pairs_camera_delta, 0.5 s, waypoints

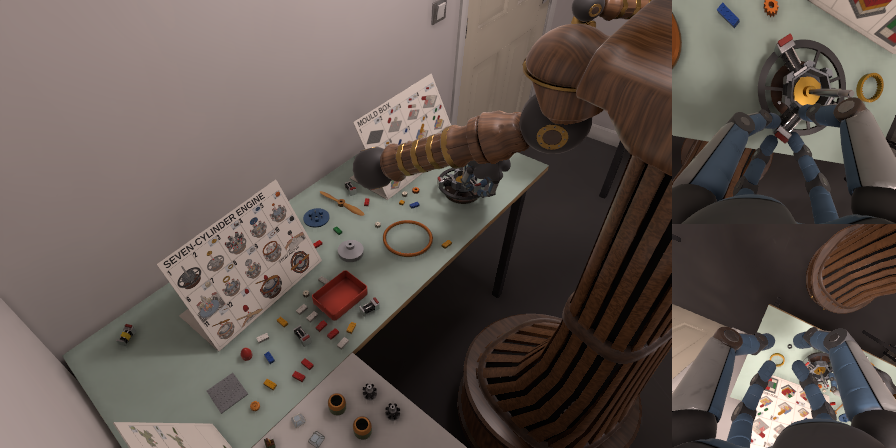R 722 -404 1547, 9 71 70, -90 36 -26, 43, tips 0 -32 179, 32 0 179, 0 31 179, -32 0 179. L 466 -131 1614, -3 46 89, -34 -84 43, 50, tips 0 42 178, 21 0 181, 0 -28 179, -20 -1 180. Base. Camera 1965, -9 -71 -70

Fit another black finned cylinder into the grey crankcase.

R: position x=+0 y=+0 z=+0 rotation rx=+0.1 ry=+0.0 rz=+0.0 grip=-1 thumb thumb_x=+0 thumb_y=-1 thumb_z=+0 index index_x=+0 index_y=+0 index_z=+0 middle middle_x=+0 middle_y=+0 middle_z=+0 ring ring_x=+0 ring_y=+0 ring_z=+0 | L: position x=+0 y=+5 z=+4 grip=+1 index index_x=-10 index_y=+0 index_z=-5 middle middle_x=+0 middle_y=+0 middle_z=+0 ring ring_x=+10 ring_y=+0 ring_z=-5 | base forward=+0 left=+0 turn_left=+0.0
